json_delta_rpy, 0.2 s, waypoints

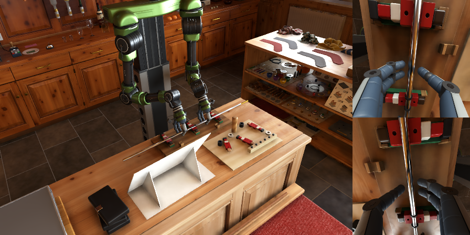R 391 -112 921, 0 0 -100, -100 1 0, 26, tips 0 -22 145, 12 21 147, -12 21 147. L 393 72 919, 0 0 -100, 100 -1 0, 25, tips 0 22 146, 12 -21 146, -12 -20 146. Base. Camera 1492 -835 1967, -69 44 -58, 57 82 -6

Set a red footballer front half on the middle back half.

{"right": {"position": {"x": 0.1, "y": 0.9, "z": 9.4}, "rotation": {"roll": 0.0, "pitch": -0.4, "yaw": 0.0}, "grip": 0.25, "thumb": {"thumb_x": 0.0, "thumb_y": -4.0, "thumb_z": 0.0}, "index": {"index_x": 0.0, "index_y": 4.0, "index_z": 0.0}, "middle": {"middle_x": 0.0, "middle_y": 4.0, "middle_z": -1.0}}, "left": {"position": {"x": 0.9, "y": 6.8, "z": 13.4}, "rotation": {"roll": -0.5, "pitch": -0.4, "yaw": 1.0}, "grip": 0.24, "thumb": {"thumb_x": 0.0, "thumb_y": 4.0, "thumb_z": 0.0}, "index": {"index_x": 0.0, "index_y": -4.0, "index_z": 0.0}, "middle": {"middle_x": 0.0, "middle_y": -4.0, "middle_z": 0.0}}}
